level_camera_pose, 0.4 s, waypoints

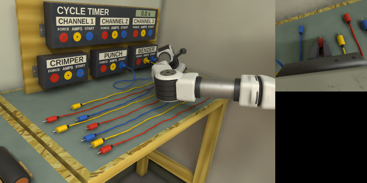R 267 362 1165, 51 65 56, 74 0 -68, 16. Base. Camera 378, 4 38 93, 100 -9 0
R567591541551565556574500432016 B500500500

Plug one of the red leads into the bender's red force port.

R567586541549566557576500435000
